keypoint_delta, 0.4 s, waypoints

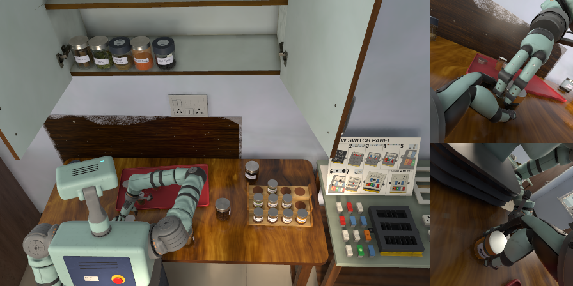R -456 1485 924, 0 100 1, -66 1 -75, 58, tips 13 3 105, 18 75 105, 3 74 105. L -462 1518 924, 92 34 21, 23 0 -97, 41, tips 12 -10 105, 18 -63 105, 3 -64 105. Base. Camera 2267, -3 73 69, 100 4 0

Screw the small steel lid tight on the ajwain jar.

R499499499447500508554499488t500505500i500495500m501495500 L500500499496500517502500488t502471493i499519495m500509498 B500500500
